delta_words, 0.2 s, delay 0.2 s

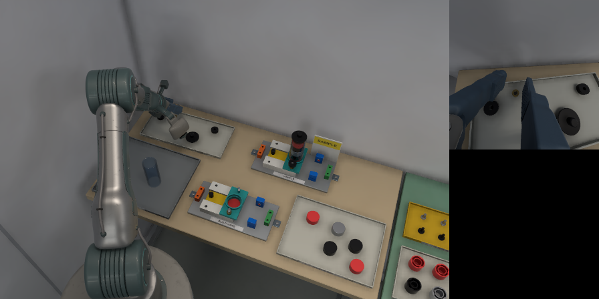R -198 1209 1114, 40 77 50, 74 6 -67, 34. Base. Camera 1261, -2 79 61, 100 2 0

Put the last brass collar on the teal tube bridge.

R right 1 down 6 away 2 tipaway 2 ccw 6 tipright 17 B500500500
